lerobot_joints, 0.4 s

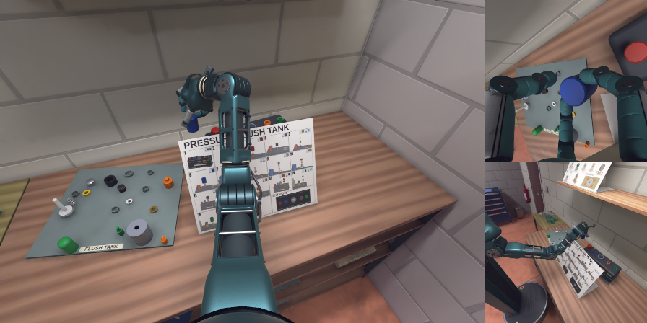R joints -2 60 79 49 -76 149, 712 172 267, 37 46 -81, -50 -63 -59, 36, tips 0 -23 150, 24 14 151, -25 14 152. Torso joints 578. Base. Camera 112 0 646, 71 0 -70, 0 -100 0
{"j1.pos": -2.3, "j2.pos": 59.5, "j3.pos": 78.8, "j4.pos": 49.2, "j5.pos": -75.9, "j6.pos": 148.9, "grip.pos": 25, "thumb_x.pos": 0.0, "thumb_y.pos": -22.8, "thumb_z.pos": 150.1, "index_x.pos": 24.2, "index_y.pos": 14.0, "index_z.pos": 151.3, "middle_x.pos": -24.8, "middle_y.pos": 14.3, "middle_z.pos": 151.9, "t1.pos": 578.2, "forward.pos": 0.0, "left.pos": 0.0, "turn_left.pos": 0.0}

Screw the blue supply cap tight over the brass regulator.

{"j1.pos": 7.6, "j2.pos": 66.8, "j3.pos": 62.0, "j4.pos": 59.0, "j5.pos": -76.2, "j6.pos": 136.6, "grip.pos": 15, "thumb_x.pos": 0.0, "thumb_y.pos": -23.3, "thumb_z.pos": 150.1, "index_x.pos": 15.9, "index_y.pos": 9.2, "index_z.pos": 148.2, "middle_x.pos": -15.8, "middle_y.pos": 8.9, "middle_z.pos": 148.5, "t1.pos": 578.2, "forward.pos": -0.1, "left.pos": 0.0, "turn_left.pos": 0.0}
